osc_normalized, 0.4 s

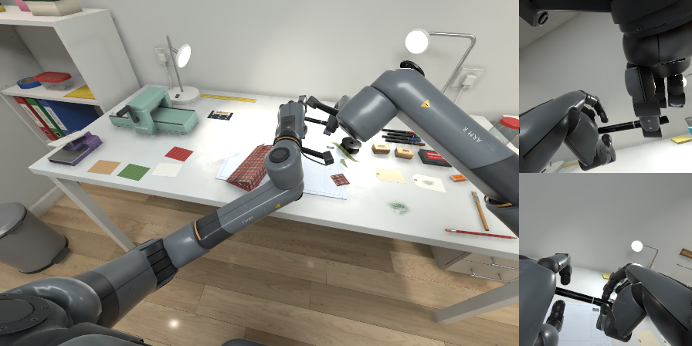R 663 -71 204, 42 23 -88, 87 -37 32, 0, tips 18 33 107, 25 54 109, 6 45 63, -14 43 56. L 670 8 212, 84 -18 -51, -54 -25 -80, 10, tips 17 -28 107, 26 -65 110, 6 -44 75, -13 -40 66. Camera 130 17 524, 69 15 -71, 21 -98 0

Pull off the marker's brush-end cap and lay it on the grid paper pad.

[0.000, 0.000, 0.000, 0.000, 0.000, 0.000, 1.00, 0.000, 0.000, 0.000, 0.000, 0.000, 0.000, 0.000, 0.000, 0.000, 0.000, 0.000, 0.000, 0.017, -0.007, -0.001, -0.010, -0.001, -0.052, 0.79, 0.000, 0.000, 0.000, 0.000, 0.000, 0.000, 0.000, 0.000, 0.000, 0.000, 0.000, 0.000]
